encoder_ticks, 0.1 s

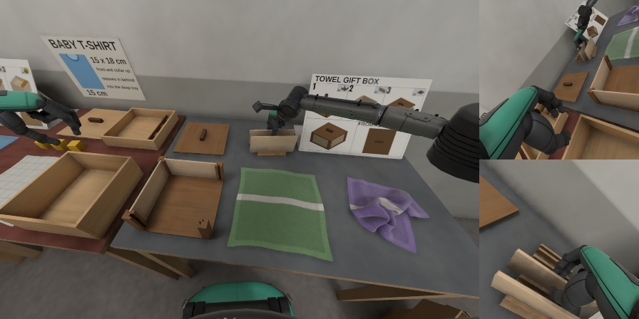R joints 94 37 -100 78 60 -53 56, 661 -164 75, 0 0 -100, 100 -1 0, 19, tips 15 30 124, 24 64 125, 6 64 125, -10 40 66, -21 39 59. L joints 30 53 20 93 89 -99 -43, 473 417 236, 13 -16 -98, -64 74 -21, 32, tips 15 -23 124, 24 -71 126, 6 -70 125, -10 -40 66, -21 -39 59. Torso joints 240. Base. Head -3 40. Camera 140 -4 490, 67 -3 -74, -4 -100 1
3120,2465,913,2940,2726,1444,2681,19,15,30,124,24,64,125,6,64,125,-10,40,66,-21,39,59,2389,2647,2272,3108,3062,927,1563,32,15,-23,124,24,-71,126,6,-70,125,-10,-40,66,-21,-39,59,240,0,0,2048,2019,2504

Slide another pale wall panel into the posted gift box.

3121,2465,913,2940,2727,1443,2681,13,15,35,124,22,60,124,5,60,124,-10,40,66,-21,39,60,2389,2647,2272,3107,3062,927,1563,33,15,-23,124,24,-70,125,6,-70,125,-10,-41,66,-21,-39,60,240,0,0,2048,2019,2504
